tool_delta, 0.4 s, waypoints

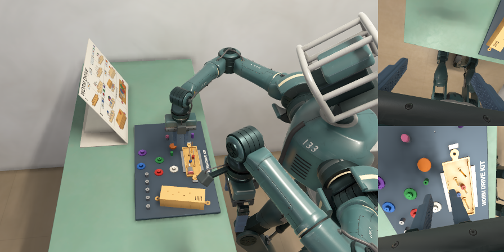R -11 951 991, 0 100 0, 99 0 12, 28. L 125 720 530, 0 100 0, -11 0 99, 110. Base. Camera 1047, 1 66 75, 100 -2 0

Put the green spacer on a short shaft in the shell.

R512469533500500500500 L500500500 B500500500
